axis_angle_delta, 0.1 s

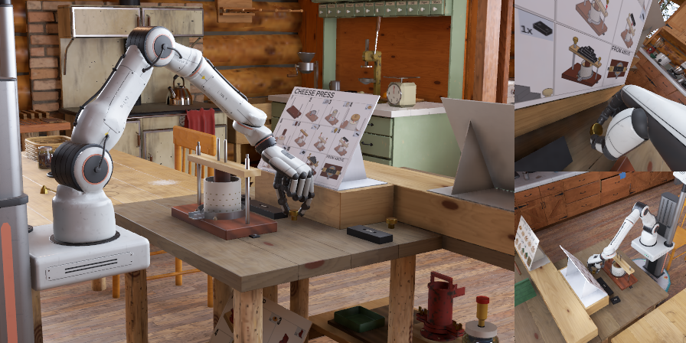R 705 -28 44, 0 0 -100, 50 -87 0, 11, tips 21 44 176, 22 90 177, 9 64 89, -15 60 80, -31 60 72. Base. Camera -691 -1715 567, 59 79 -18, 80 -60 0

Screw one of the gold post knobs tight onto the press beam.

position: 0.0 0.1 2.8; rotation: -0.03 0.07 1.00 1.0; gripper: 0.0; thumb: 0.2 2.2 -0.7; index: 0.3 -2.0 -0.6; middle: 0.0 0.0 0.0; ring: 0.0 0.0 0.0; little: 0.1 0.0 0.0
